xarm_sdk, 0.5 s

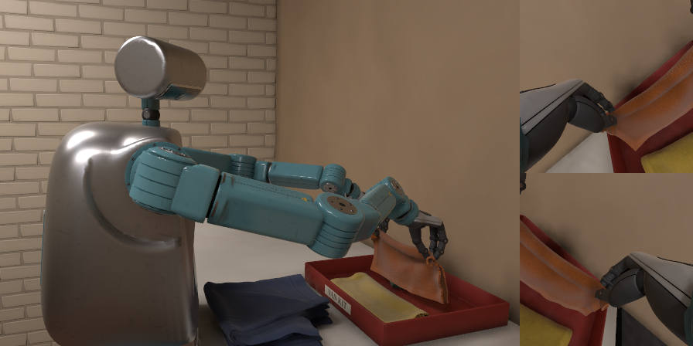R 725 -102 168, 26 0 -97, 97 -1 26, 1, tips 17 37 124, 22 54 125, 5 53 125. L 728 126 167, 26 0 -97, -97 0 -26, 1, tips 16 -39 125, 24 -55 126, 3 -53 125. Base. Camera -23 -958 520, 32 94 -14, 95 -33 1
right.set_servo_cartesian([724.8, -101.8, 167.9, 165.0, 0.0, 89.6])
right.set_gripper_position(10)
right.move_thumb(17.0, 37.5, 124.2)
right.move_index(21.7, 54.3, 125.2)
right.move_middle(5.1, 53.0, 125.1)
left.set_servo_cartesian([728.3, 125.7, 166.8, -164.9, -0.1, -90.1])
left.set_gripper_position(6)
left.move_thumb(16.4, -38.7, 124.6)
left.move_index(24.0, -55.4, 125.8)
left.move_middle(3.2, -53.3, 125.0)
base.move(0.0, 0.0, 0.0)

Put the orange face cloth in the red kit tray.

right.set_servo_cartesian([690.9, -102.2, 132.1, 167.9, 0.0, 89.6])
right.set_gripper_position(0)
right.move_thumb(18.9, 67.1, 110.4)
right.move_index(19.2, 35.3, 115.9)
right.move_middle(4.6, 43.7, 120.6)
left.set_servo_cartesian([695.1, 125.0, 130.9, -167.8, -0.1, -90.1])
left.set_gripper_position(0)
left.move_thumb(19.1, -68.6, 109.9)
left.move_index(19.4, -35.0, 115.8)
left.move_middle(4.4, -44.2, 120.3)
base.move(-0.1, 0.1, 0.0)
